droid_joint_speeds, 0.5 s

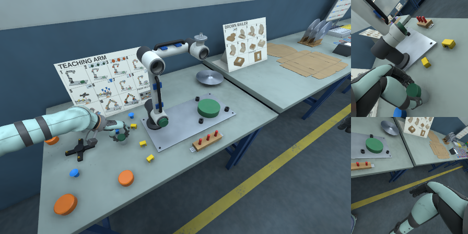R joints 43 134 -15 129 -88 90 -139, 337 -347 327, -28 19 -94, 78 -53 -34, 81, tips 13 -10 103, 18 89 104, 3 90 105. L joints 63 69 -67 95 102 -43 -5, 546 237 36, 0 0 -100, -64 77 0, 30, tips 13 -17 105, 18 -59 106, 3 -59 106. Torso joints 202. Base. Head 0 36. Camera 172 0 553, 69 0 -72, 0 -100 0

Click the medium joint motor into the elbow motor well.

[0.00, 0.00, 0.00, 0.00, 0.00, 0.00, 0.00, 0.00, 0.000, 0.000, 0.000, 0.000, 0.000, 0.000, 0.000, 0.000, 0.000, 0.00, 0.00, 0.00, 0.00, 0.00, 0.00, 0.00, 0.85, 0.004, -0.047, -0.014, -0.001, 0.030, -0.009, 0.000, 0.007, -0.005, 0.000, 0.000, 0.000, 0.000, 0.00, 0.00]
